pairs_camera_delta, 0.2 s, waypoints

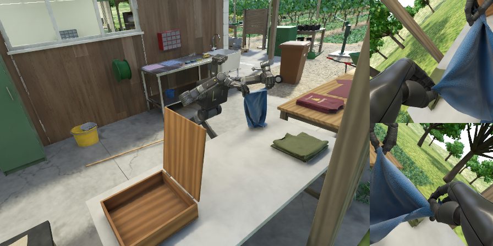R 453 -214 1667, 48 84 25, 78 -27 -56, 0, tips 21 69 112, 21 76 126, 4 42 123, -13 47 122, -27 49 109. L 662 -282 1767, 7 99 11, 9 -12 99, 0, tips 14 -39 124, 17 -54 126, 3 -50 126, -12 -47 121, -28 -49 109. Base. Camera 982, -9 -88 -47

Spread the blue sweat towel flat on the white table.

R: position x=-6 y=-15 z=-10 rotation rx=+0.0 ry=-0.7 rz=+0.1 thumb thumb_x=-2 thumb_y=+3 thumb_z=-2 index index_x=+0 index_y=-1 index_z=+0 middle middle_x=+1 middle_y=-3 middle_z=-2 ring ring_x=+0 ring_y=+0 ring_z=+0 little little_x=+0 little_y=+0 little_z=+0 | L: position x=-8 y=-20 z=-2 rotation rx=-1.1 ry=-1.4 rz=-0.4 thumb thumb_x=+5 thumb_y=-31 thumb_z=-15 index index_x=+3 index_y=+18 index_z=-7 middle middle_x=+2 middle_y=+9 middle_z=-5 ring ring_x=+0 ring_y=+0 ring_z=+0 little little_x=+0 little_y=+0 little_z=+0 | base forward=+0 left=+0 turn_left=+0.0
